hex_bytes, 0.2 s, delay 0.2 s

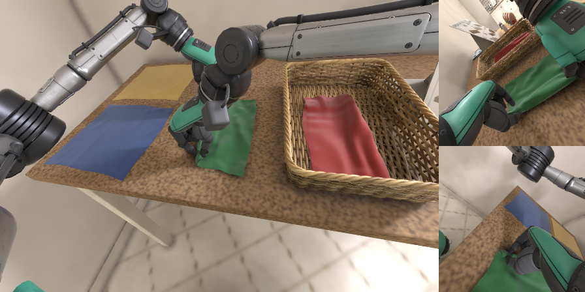R -84 282 244, 1 100 0, -98 1 21, 0, tips 15 39 123, 17 54 124, 7 44 65, -10 42 58, -22 41 53. L -47 255 421, 0 100 0, -98 0 20, 8, tips 15 -31 124, 15 -63 126, 6 -43 74, -10 -40 66, -21 -39 60. Base. Head 22 28. Camera 1096, -10 74 67, 99 14 0

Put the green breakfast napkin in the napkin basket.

800800800800800800FFF8008008008008008008008008008008008008008008007FD7FF820800800800EAD800800800800800800800800800800800800800800800800800800800800
